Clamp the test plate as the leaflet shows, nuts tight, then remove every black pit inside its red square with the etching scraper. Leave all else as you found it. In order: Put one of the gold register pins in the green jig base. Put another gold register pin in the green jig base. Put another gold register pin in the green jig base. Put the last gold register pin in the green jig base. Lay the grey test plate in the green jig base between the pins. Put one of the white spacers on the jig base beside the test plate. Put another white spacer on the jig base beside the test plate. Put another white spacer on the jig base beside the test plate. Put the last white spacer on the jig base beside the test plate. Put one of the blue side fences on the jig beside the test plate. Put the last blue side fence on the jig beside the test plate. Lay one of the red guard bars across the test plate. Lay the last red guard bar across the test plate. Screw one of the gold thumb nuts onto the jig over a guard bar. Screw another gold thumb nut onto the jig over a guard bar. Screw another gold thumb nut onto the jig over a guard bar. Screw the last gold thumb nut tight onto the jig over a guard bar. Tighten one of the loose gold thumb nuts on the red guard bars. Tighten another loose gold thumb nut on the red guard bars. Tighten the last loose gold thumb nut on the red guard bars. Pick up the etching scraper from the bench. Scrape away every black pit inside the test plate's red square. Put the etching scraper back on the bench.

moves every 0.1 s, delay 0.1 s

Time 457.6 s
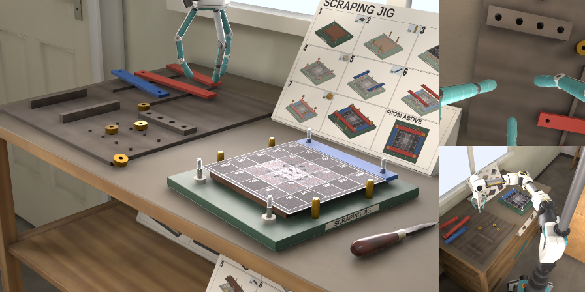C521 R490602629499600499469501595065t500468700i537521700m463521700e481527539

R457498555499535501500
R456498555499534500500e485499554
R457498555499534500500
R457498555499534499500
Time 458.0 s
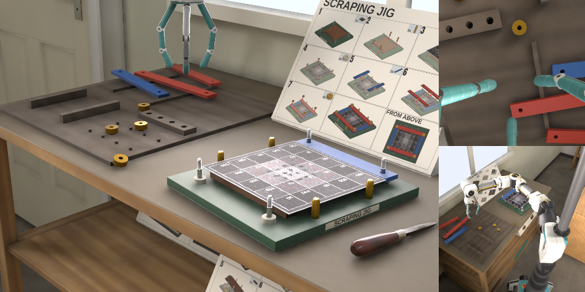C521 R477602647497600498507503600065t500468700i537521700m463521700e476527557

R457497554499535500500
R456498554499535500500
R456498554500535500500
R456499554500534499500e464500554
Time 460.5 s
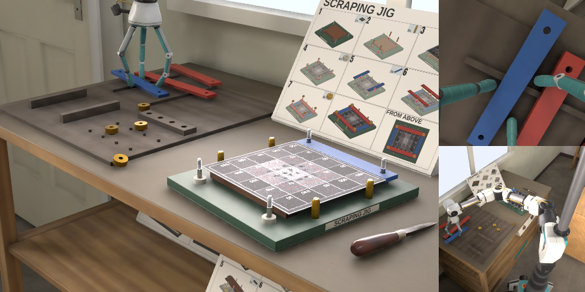C521 R450622680492600502578505563065t500468700i537521700m463521700e458536587

Rt500510500
Rt500508501
Rt500508501
Rt500509500
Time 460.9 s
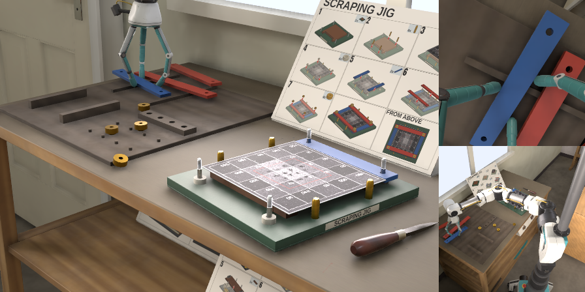C521 R450622680492600502578505563060t500476701i537521700m463521700e458536587

Rt500510499
Rt500512498
Rt500513497i499497499m500497499
Rt500514497i498495499m500495499
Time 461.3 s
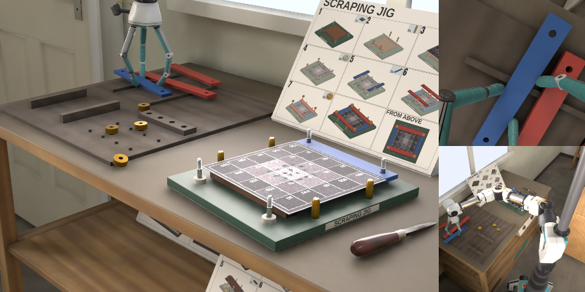C521 R450622680492600502578505563058t500483701i537524700m463524700e458536587

Rt500515496i498491499m500491499
Rt500516495i498488499m501488499
Ri497485499m502486499
hold
hold
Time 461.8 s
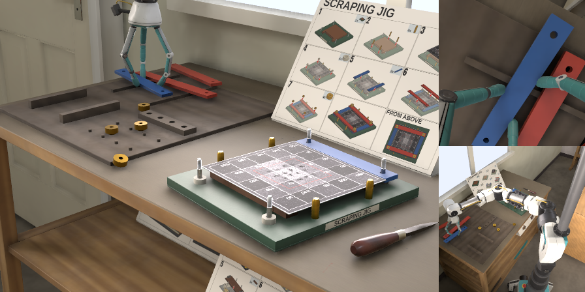C521 R450622680492600502578505563057t500483701i537523699m463523699e458536587

R498483499
R499467498
R502450489
R506446475e520476476
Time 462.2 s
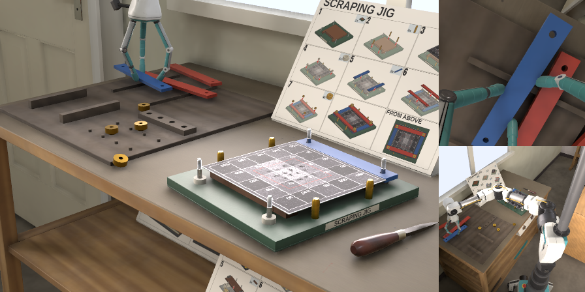C521 R450614680492600502578504563057t500482701i537523699m463523699e460533586

R512453457
R517466443
R519480433499501500500
R521489429
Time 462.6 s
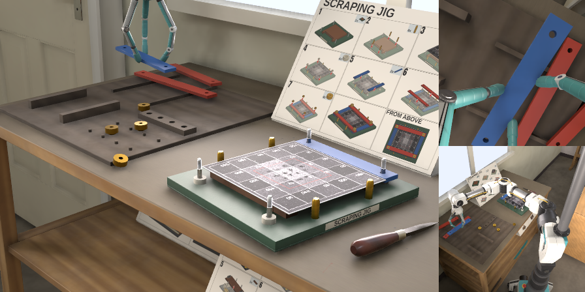C521 R456602664493600503578504563057t500482701i537523699m463523699e470527570

R520495428498501500500
R520498427e523498435
R520499428e519497434
R520498428
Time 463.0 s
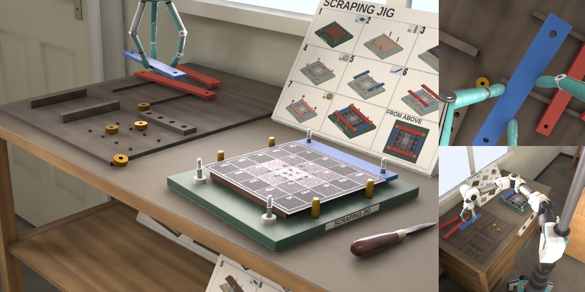C521 R463601641493600502578504562057t500482701i537523699m463523699e479527548

R520499428499501500500
R521499428
R521499428
R521499428498500500500
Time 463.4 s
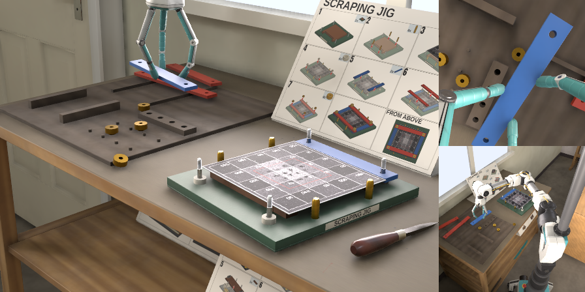C521 R470601618494600502579504561057t500482701i537523699m463523699e482527525

R520498428
R520498428498500499500
R520498428
R521499428
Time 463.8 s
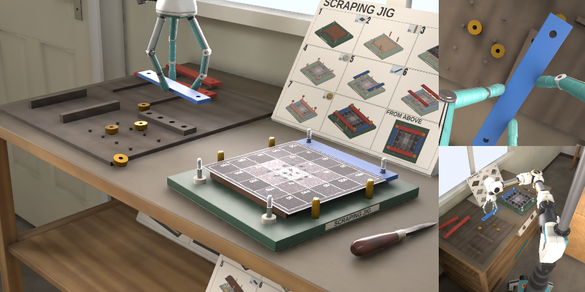C521 R477601595494600500579504561057t500482701i537523699m463523699e479526502

R521499428499501500500e479500434
R521499428
R520499428499501500500
R520499428
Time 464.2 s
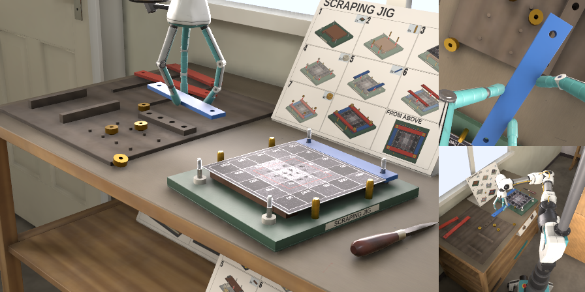C521 R484601572494600500579505561057t500482701i537523699m463523699e472526481

R520499428499500499500e467499447
R521498429e465500449
R521498429498501499500e465500454
R521498428e465499459
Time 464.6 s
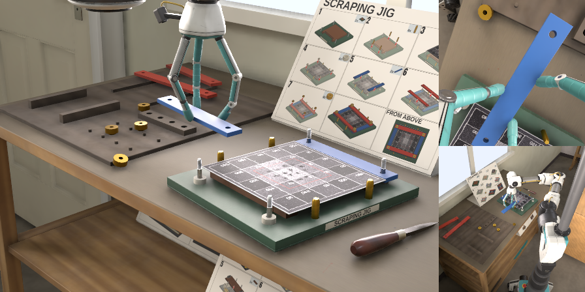C521 R492601549495600500580504560057t500482701i537523699m463523699e460525463

R520499428e465498463
R520499428e465498466
R521499428e465498468
R521500430499500499500e468498473
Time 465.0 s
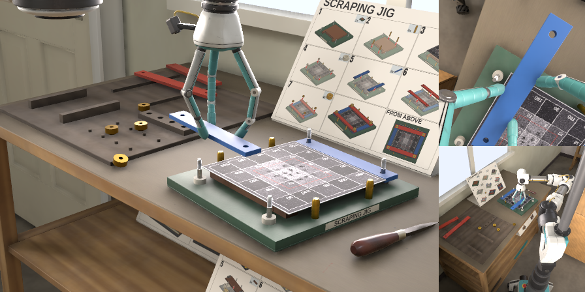C521 R499601525495600499580505560057t500482701i537523699m463523699e448525451

R519505436e472499478
R515511446e480501485
R510516465e489503492
R505519482499501499500
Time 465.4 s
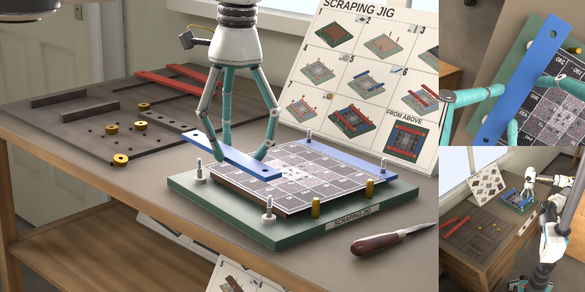C521 R504604507495600498580505560057t500482701i537523699m463523699e440525445

R501516494
hold
hold
hold
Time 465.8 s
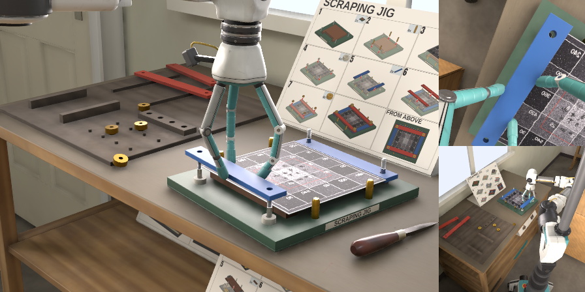C521 R505609505496600498581505559057t500482701i537523699m463523699e439525444

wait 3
R499498502
hold
hold
R500499501500499501500
R501501500
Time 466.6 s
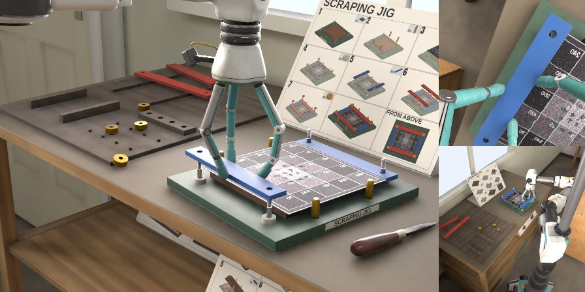C521 R505609505496600498581505559057t500482701i537523699m463523699e440525444

R501502500501499501500
R500504500
R499504501
R499504501
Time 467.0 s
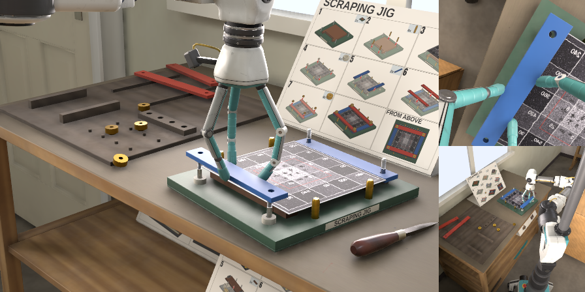C521 R505610505495600498580505560057t500482701i537523700m463523699e440525445

hold
R499501501
hold
hold
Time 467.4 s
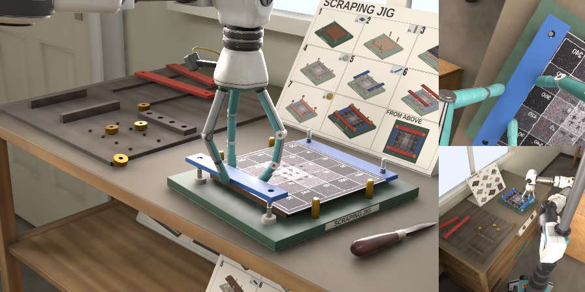C521 R505611505495600498580505560057t500482701i537523700m463522699e440525445

R499496501
R499493501500500500500
R497493502500501499500
R495495503499501499500
R495499503
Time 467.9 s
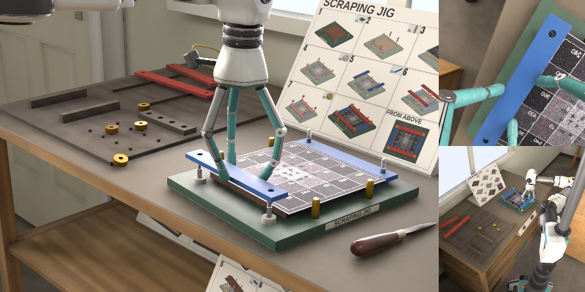C521 R505609505496600498580505560057t500482701i537523700m463523699e440524445

R496501502499501500500
R498503502
R499504501
hold
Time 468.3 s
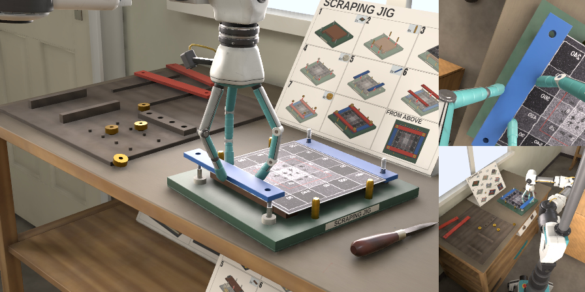C521 R504610506496600497581505559057t500482701i537522700m463523699e440524445

hold
hold
R499499501
R499497501e503504502
R500496499
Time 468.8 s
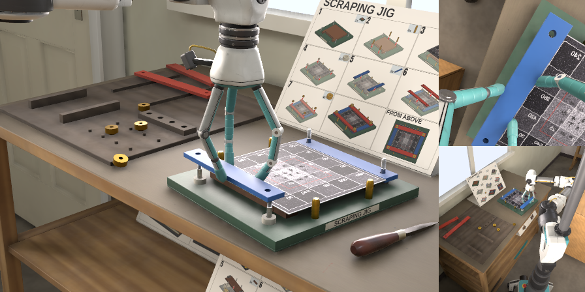C521 R504610506496600497581505559057t500482701i537522699m463523699e440524445

R501497498500499500500
R501499497
R500501499
R499503500
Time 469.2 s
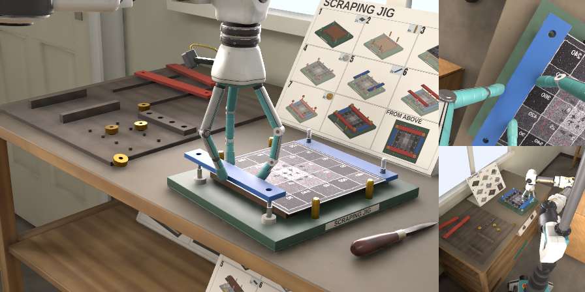C521 R505610505496600497580505559057t500482701i537522700m463523699e440525445

R499503501
hold
hold
hold
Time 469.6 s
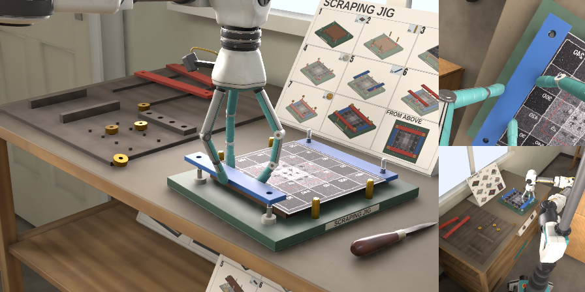C521 R505611505496600497580505559057t500482701i537522700m463523699e440525445

hold
R499500501
R499501501
R499504500
R499505500
R499506500
